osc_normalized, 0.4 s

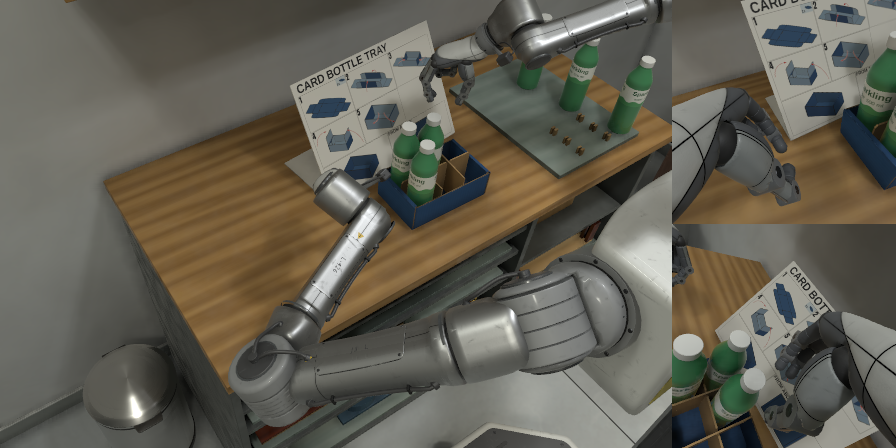R 672 -137 258, 0 4 -100, 79 62 2, 43, tips 13 18 134, 25 78 135, 6 76 136, -11 45 64. L 609 146 141, -1 -43 -90, -100 3 0, 6, tips 17 -35 122, 18 -67 123, 7 -47 80, -11 -43 71. Base. Camera -117 688 1115, 54 -37 -75, -56 -83 1

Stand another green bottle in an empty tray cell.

[0.002, -0.587, 0.112, -0.012, 0.004, -0.001, 0.09, -0.001, 0.021, -0.002, 0.000, 0.000, 0.000, 0.000, 0.000, 0.000, 0.000, -0.007, 0.037, 0.000, -0.004, 0.001, 0.000, 0.000, 0.000, 0.88, 0.000, 0.000, 0.000, 0.000, 0.000, 0.000, 0.000, 0.000, 0.000, 0.000, 0.000, 0.000, 0.000, 0.000, 0.000]
